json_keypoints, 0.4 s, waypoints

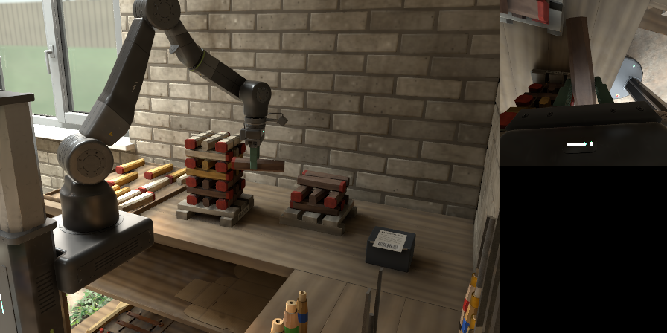R 483 -281 236, 0 0 -100, -94 -33 0, 39. Base. Camera -689 -893 625, 84 45 -29, 48 -88 1
{"arm": {"points": [482.6, -281.6, 356.0, 510.6, -271.3, 236.0, 454.7, -290.8, 235.9]}, "base": [0.0, 0.0, 0.000]}

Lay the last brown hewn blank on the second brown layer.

{"arm": {"points": [596.9, -398.4, 317.7, 619.8, -395.9, 197.7, 573.8, -400.5, 197.7]}, "base": [0.1, 0.1, 0.000]}
